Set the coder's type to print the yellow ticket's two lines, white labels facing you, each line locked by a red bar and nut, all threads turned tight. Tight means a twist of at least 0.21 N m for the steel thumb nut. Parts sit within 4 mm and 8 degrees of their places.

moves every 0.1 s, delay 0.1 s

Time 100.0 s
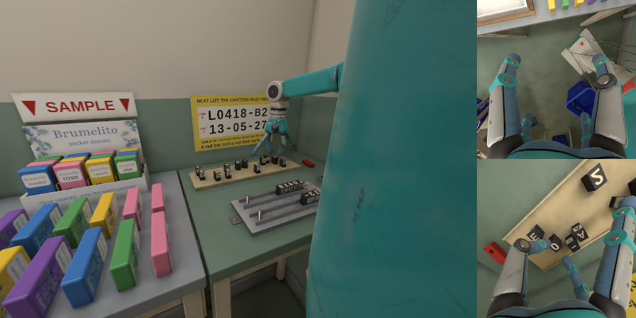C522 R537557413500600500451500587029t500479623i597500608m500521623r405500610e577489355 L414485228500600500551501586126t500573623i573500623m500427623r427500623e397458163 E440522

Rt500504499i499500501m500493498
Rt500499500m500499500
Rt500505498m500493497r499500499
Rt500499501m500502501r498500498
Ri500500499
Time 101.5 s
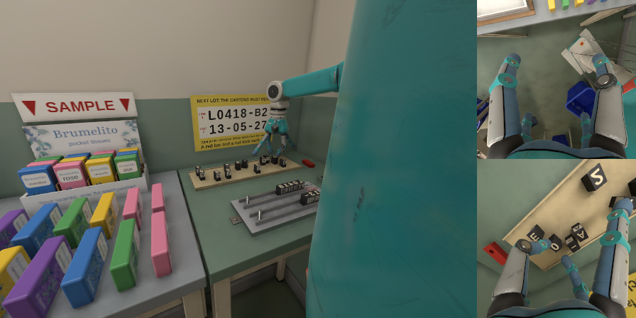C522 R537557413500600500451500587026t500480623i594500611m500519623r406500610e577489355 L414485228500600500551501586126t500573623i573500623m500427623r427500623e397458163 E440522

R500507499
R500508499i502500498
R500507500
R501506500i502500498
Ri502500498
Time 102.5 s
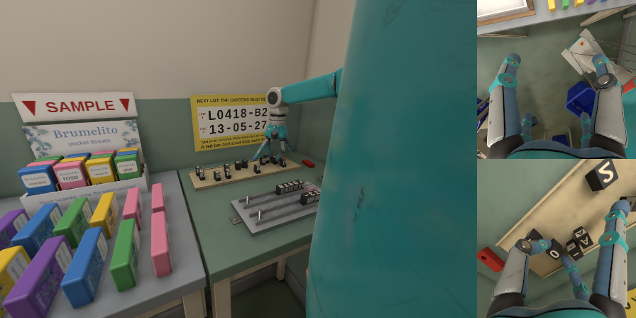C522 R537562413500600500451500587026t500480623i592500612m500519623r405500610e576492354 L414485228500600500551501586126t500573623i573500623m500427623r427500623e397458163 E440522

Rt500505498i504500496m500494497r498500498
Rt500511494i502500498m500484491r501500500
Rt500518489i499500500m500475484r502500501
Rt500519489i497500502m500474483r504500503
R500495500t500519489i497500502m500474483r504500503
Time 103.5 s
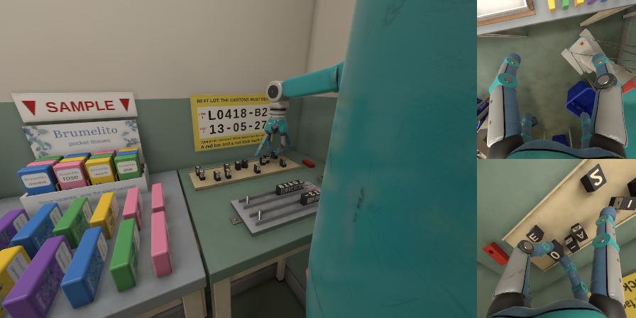C522 R537555413500600500451500587016t500485622i582500620m500514621r414500617e578487354 L414485228500600500551501586126t500573623i573500623m500427623r427500623e397458163 E440522

R501493487500484500500
R502497479500474500500
R503498471500463500500
R503498464500455500500t500516491m500477486r501500500
R503498460500450500500
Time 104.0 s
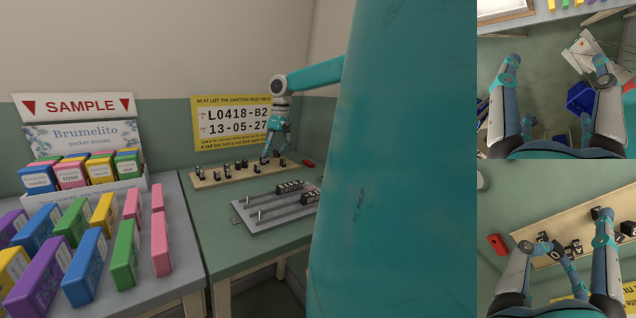C522 R536558403500600501416500555016t500485622i581500620m500514621r415500617e586484352 L413491229500600500551501586126t500573623i573500623m500427623r427500623e396463164 E440522

R503499459500449500500
R504499459500449500500
R504499459499448500500
R504499459499448500500m500478486
R504499459500449500500
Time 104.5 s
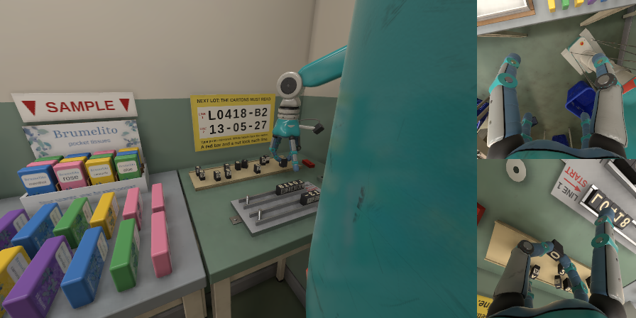C522 R538553380500600500408500461016t500485622i581500620m500514621r419500620e596471344 L414485228500600500551501586126t500573623i573500623m500427623r427500623e397458163 E440522

R504499459500449500500t500515491
R504499459500448500500e519513485
R503499460500448500500e519521484
R503499460500449500500e516518485
R503499462500452500500e513516486
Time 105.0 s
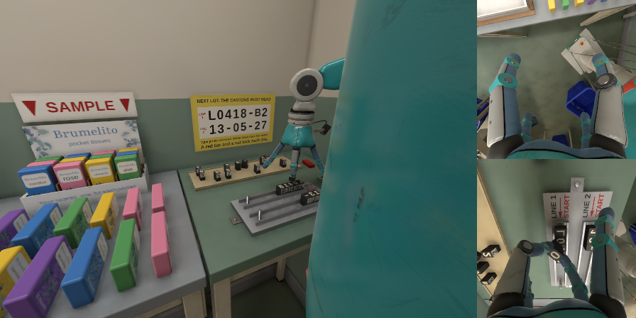C522 R540553357500600500480500402016t500485622i581500620m500514621r420500620e607478336 L414485228500600500551501586126t500573623i573500623m500427623r427500623e397458163 E440522

R502499467500459500500e510511489
R502499475500469500500
R502499484499480500500
R500499492499489500500
R500499497
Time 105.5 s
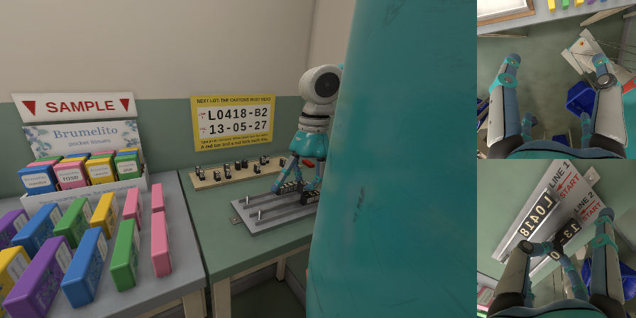C522 R541553344500600500539500408016t500485622i581500620m500514621r420500620e610480333 L414485228500600500551501586126t500573623i573500623m500427623r427500623e397458163 E440522

R500499499500499500500
hold
R501499500
hold
hold
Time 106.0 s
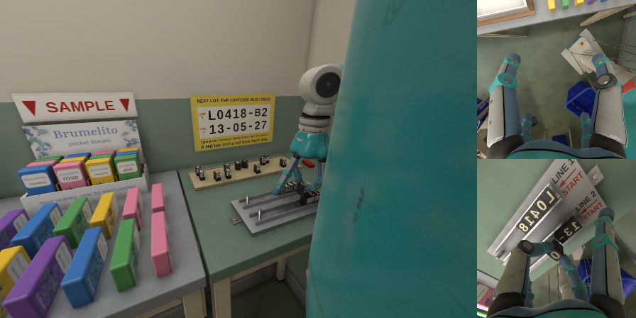C522 R541553343500600500541500409016t500485622i581500620m500514621r420500620e610480333 L414485228500600500551501586126t500573623i573500623m500427623r427500623e397458163 E440522

hold
hold
R499499499
R498499499
R498501499
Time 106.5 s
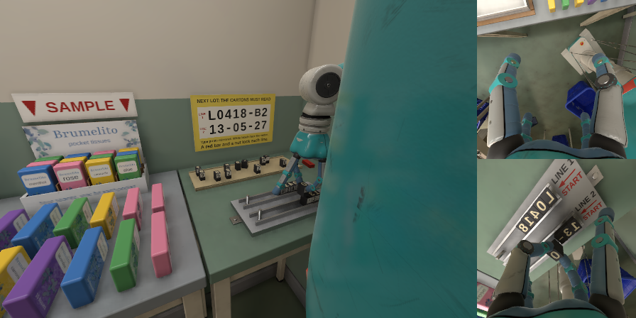C522 R540553343500600500541500409016t500485622i581500620m500514621r420500620e609480333 L414485228499600500551501586126t500573623i573500623m500427623r427500623e397458163 E440522

R499504500
R500508500
R500511500
R500513500
R501513500
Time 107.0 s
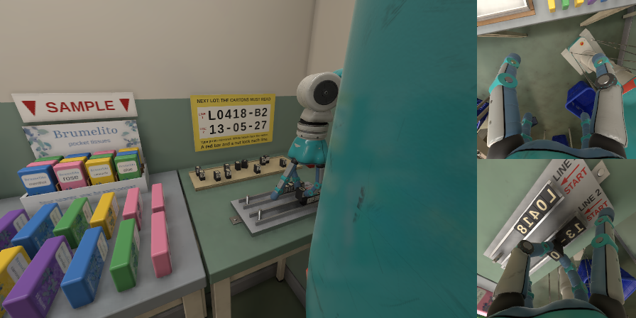C522 R540557343500600500541500409016t500485622i581500620m500514621r420500620e608481335 L414485228499600500551501586126t500573623i573500623m500427623r427500623e397458163 E440522

R502509500
R503505501
R502502500
R501501500
hold
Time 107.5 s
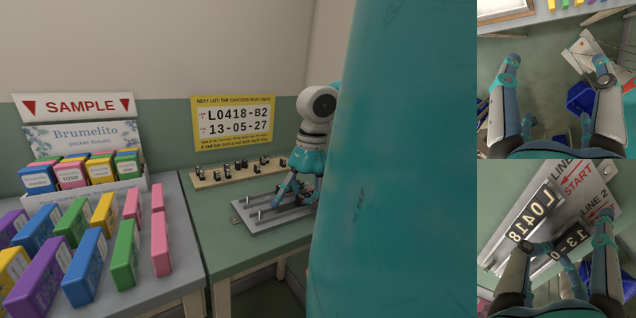C522 R540561343500600500541500409016t500485622i581500620m500514621r420500620e608482335 L414485228500600500551501586126t500573623i573500623m500427623r427500623e397458163 E440522

hold
Rt500512493i503500498m500483490r497500498
Rt500504498i501500499m500494497r499500499
Rt500499500i501500500m500501500r499500500
Rt500498500m500502500
Rt500497500m500503500r498500499
hold
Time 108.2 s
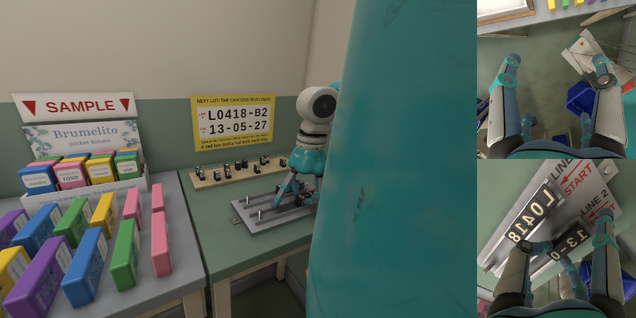C522 R540561344500600500541500409021t500483622i581500620m500517622r420500621e608482335 L414485228500600500551501586126t500573623i573500623m500427623r427500623e397458163 E440522

Rt500498500i503500498m500503500r497500498
Rt500498501i508500495m500503501r493500495
R500498499t500497501i511500492m500503501r492500494
R501492499i510500492m500503501r487500491
R501487500t500498501
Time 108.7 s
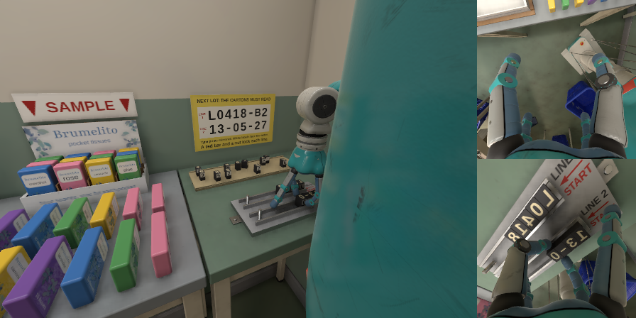C522 R540561343500600500541500409028t500479623i589500614m500521622r416500618e608482334 L414485228500600500551501586126t500573623i573500623m500427623r427500623e397458163 E440522

R498488504500504500500i505500496
R494492510500511500500i504500497r496500497
R489495520500522500500r497500497
R484498529500532500500r497500497
R479499537500542500500r497500497
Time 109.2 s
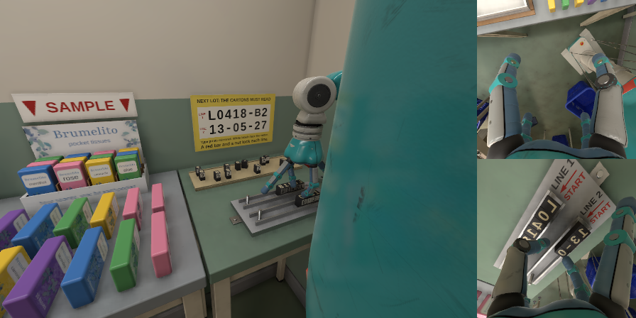C522 R537557350500600500518500402031t500478623i596500609m500522623r408500612e604482338 L414485228499600500551501586126t500573623i573500623m500427623r427500623e397458163 E440522

R476499543500549500500
R475498546500552500500
R475498547500552500500
R475499547500553500500e468526516
R474499546500553500500e466529514
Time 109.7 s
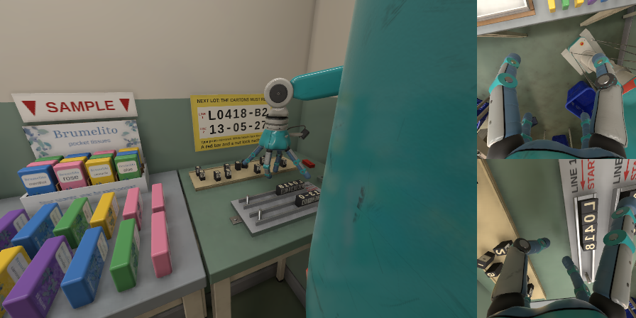C522 R524557374501600500431501427031t500478623i596500609m500522623r408500612e588491349 L414485228499600500551501586126t500573623i573500623m500427623r427500623e397458163 E440522

R474499546500552501500
R474498545501551500500
R477498540501545500500
R482498532500537500500
R488499522500526500500
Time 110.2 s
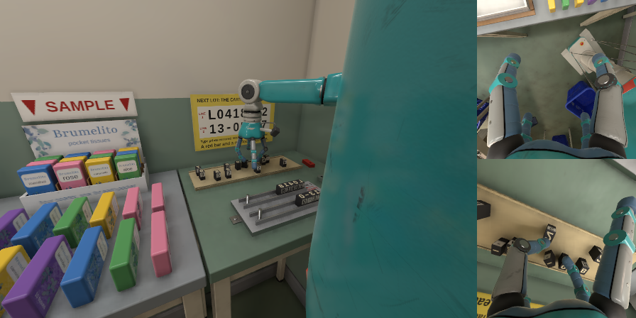C522 R510562399500600500401500511031t500478623i596500609m500522623r408500612e566507356 L413490229499600500551501586126t500573623i573500623m500427623r427500623e396463164 E440522

R493498514501516500500
R497498506501508500500
hold
hold
R501499500
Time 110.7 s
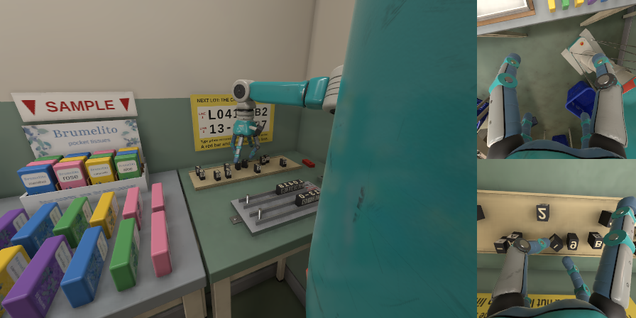C522 R507562404501600500405501532031t500478623i596500609m500522623r408500612e562507357 L413490229500600500551501586126t500573623i573500623m500427623r427500623e396463164 E440522

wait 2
R501501500
R502504501
R501508500
R501510500
R501509500
